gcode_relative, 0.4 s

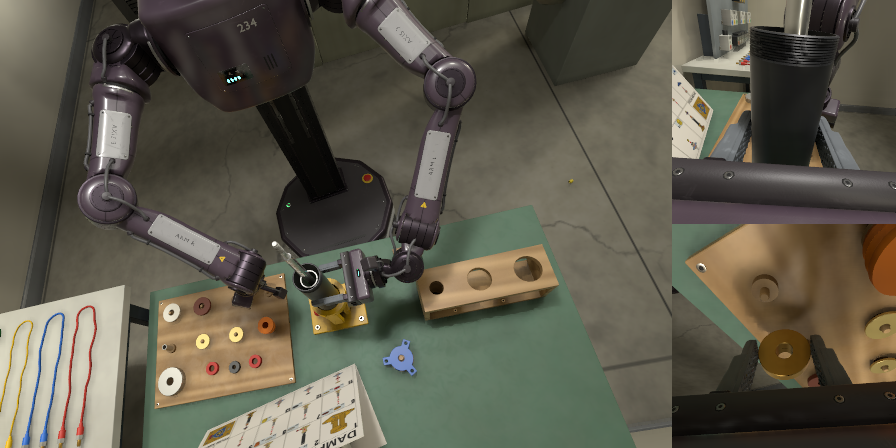R 443 -246 760, -18 -36 -91, 90 -44 0, 52. L 548 -25 929, -10 -99 -10, -100 10 0, 60. Base. Camera 816 133 1745, -44 -8 -89, 25 95 -21

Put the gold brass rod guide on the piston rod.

T1 G91 G1 X-1.4 Y-2.2 Z15.6 A13.1 B-5.9 C-0.3 S42.0
T2 G91 G1 X-0.1 Y-0.4 Z0.1 A0.0 B0.0 C0.0 S49.8
